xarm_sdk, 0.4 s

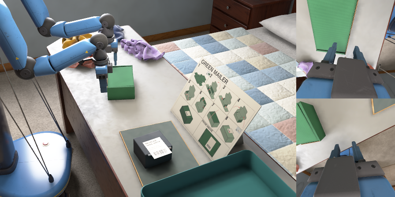R 471 -177 155, 3 0 -100, -4 -100 0, 40. L 499 82 137, -1 0 -100, -100 3 1, 55. Base. Camera 509 -1539 1022, 10 82 -57, 99 -12 1
right.set_servo_cartesian([470.9, -177.4, 154.7, -179.9, -1.6, -2.0])
right.set_gripper_position(362)
left.set_servo_cartesian([499.4, 82.3, 136.6, 179.2, 0.1, -92.0])
left.set_gripper_position(496)
base.move(0.0, 0.0, 0.0)

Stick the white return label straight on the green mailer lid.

right.set_servo_cartesian([470.9, -177.2, 154.5, -179.9, -1.6, -2.0])
left.set_servo_cartesian([499.9, 82.1, 136.8, 179.2, 0.1, -92.0])
base.move(1.2, -7.1, 0.0)
